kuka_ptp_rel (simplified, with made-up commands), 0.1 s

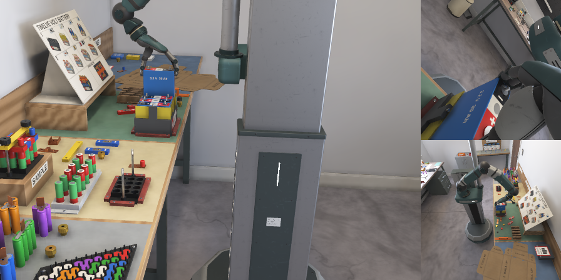R joints -78 48 87 86 164, 157 421 1003, -18 -4 -98, 1 -100 4, 96, tips 15 -7 123, 21 114 119, 4 112 123. Torso joints 746. Base. Camera -1529 196 1431, 93 1 -37, 3 -100 4

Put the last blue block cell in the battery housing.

GRIP(89.9)
